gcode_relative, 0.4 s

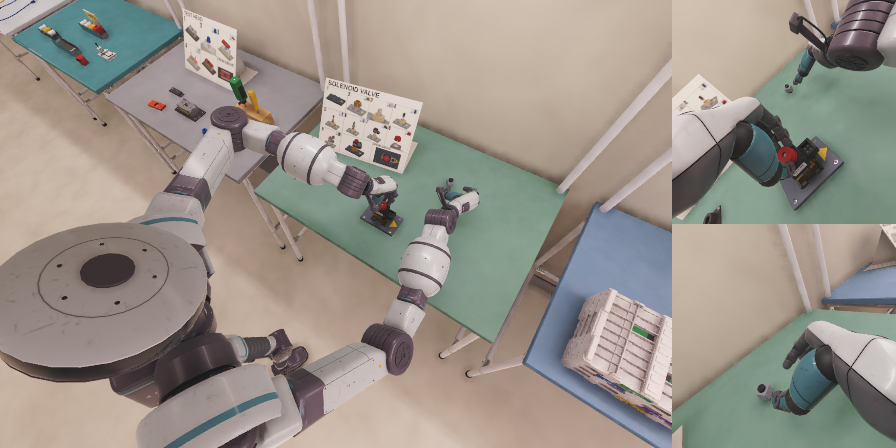R 975 142 927, 40 71 -58, 87 -48 0, 28, tips 21 25 153, 22 91 155, 9 54 93. L 685 226 972, 0 2 -100, -99 -16 0, 23, tips 22 -35 153, 34 -78 154, 8 -78 154. Base. Camera 298 -295 1996, 17 46 -87, 87 -49 -9

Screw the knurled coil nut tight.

T2 G91 G1 X-0.6 Y0.3 Z-0.1 A-0.2 B0.2 C-32.4 S8.2
